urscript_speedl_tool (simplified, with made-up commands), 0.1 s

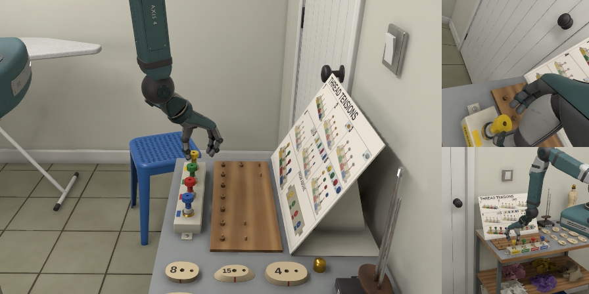R -53 538 992, 0 100 -1, 87 1 49, 46, tips 18 14 125, 21 74 125, 4 74 125. Camera 615, 0 46 89, 100 0 0

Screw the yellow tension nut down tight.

speedl(in_tool([0.023, -0.006, 0.001, 0.00, 0.00, 0.00]), a=5)
rq_move(176)
set_thumb([-0.010, 0.023, -0.002])
set_index([0.000, 0.000, 0.000])
set_middle([0.000, 0.000, 0.000])
